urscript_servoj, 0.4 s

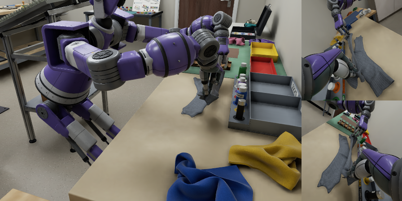R joints 125 43 -79 82 111 -71 -38, 586 -121 89, 0 0 -100, 25 97 0, 0, tips 11 42 125, 21 41 122, 9 56 126, -10 43 56. L joints 106 38 -46 77 94 -91 -44, 590 165 85, 0 0 -100, -20 98 0, 0, tips 14 -40 125, 25 -50 125, 8 -54 126, -10 -43 56. Torso joints 297. Base. Camera 665 -950 455, -30 84 -45, 94 33 0
servoj([2.1730, 0.7449, -1.3734, 1.4308, 1.9329, -1.2413, -0.6645]) # right
rq_move(255) # right
set_thumb([0.011, 0.042, 0.125]) # right
set_index([0.021, 0.041, 0.122]) # right
set_middle([0.009, 0.056, 0.126]) # right
set_ring([-0.010, 0.043, 0.056]) # right
servoj([1.8517, 0.6652, -0.8001, 1.3499, 1.6402, -1.5912, -0.7605]) # left
rq_move(255) # left
set_thumb([0.014, -0.040, 0.125]) # left
set_index([0.025, -0.050, 0.125]) # left
set_middle([0.008, -0.054, 0.126]) # left
set_ring([-0.010, -0.043, 0.056]) # left
set_torso([0.297])
set_base([0.000, 0.000, 0.0000])

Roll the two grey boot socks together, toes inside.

servoj([2.1066, 0.8008, -1.3806, 1.5432, 1.8891, -1.1707, -0.6357]) # right
set_thumb([0.018, 0.073, 0.110]) # right
set_index([0.019, 0.035, 0.118]) # right
set_middle([0.005, 0.039, 0.118]) # right
servoj([1.7494, 0.7217, -0.7884, 1.4714, 1.6315, -1.5328, -0.7383]) # left
set_thumb([0.018, -0.072, 0.110]) # left
set_index([0.020, -0.039, 0.120]) # left
set_middle([0.005, -0.037, 0.117]) # left
